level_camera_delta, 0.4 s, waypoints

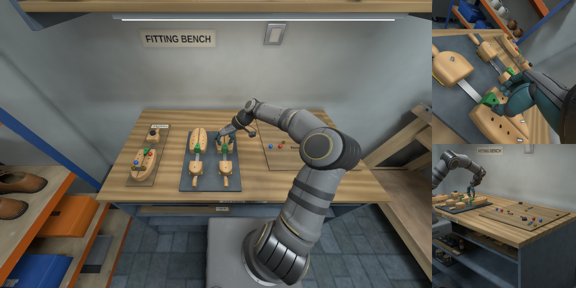R 42 539 469, -1 100 2, -100 -1 -4, 29, tips 13 18 104, 18 60 105, 3 59 105. Base. Head 0 49. Camera 622, 0 76 65, 100 0 0

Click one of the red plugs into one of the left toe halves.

R501491500500500500499t500501500i500500500m500501500
